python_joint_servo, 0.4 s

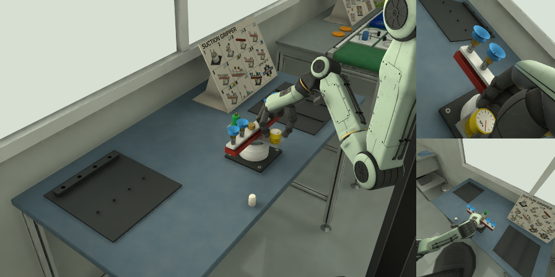R joints 79 -6 126 33 -99 -50, 262 -319 132, 1 1 -100, 95 -30 1, 38, tips 19 27 148, 31 84 150, 8 85 150, -13 52 67. Torso joints 737. Base. Camera 592 812 916, -8 -82 -57, -100 10 -1
arm.servo_j([1.385, -0.111, 2.204, 0.578, -1.725, -0.873])
arm.gripper.move(0.038)
arm.move_thumb(0.019, 0.027, 0.148)
arm.move_index(0.031, 0.084, 0.150)
arm.move_middle(0.008, 0.085, 0.150)
arm.move_ring(-0.013, 0.052, 0.067)
torso.move(0.737)
base.move(0.000, 0.000, 0.000)

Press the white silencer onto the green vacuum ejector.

arm.servo_j([1.386, -0.103, 2.219, 0.581, -1.744, -0.861])
arm.gripper.move(0.046)
arm.move_thumb(0.020, 0.024, 0.148)
arm.move_index(0.031, 0.089, 0.150)
arm.move_middle(0.008, 0.089, 0.150)
arm.move_ring(-0.013, 0.049, 0.078)
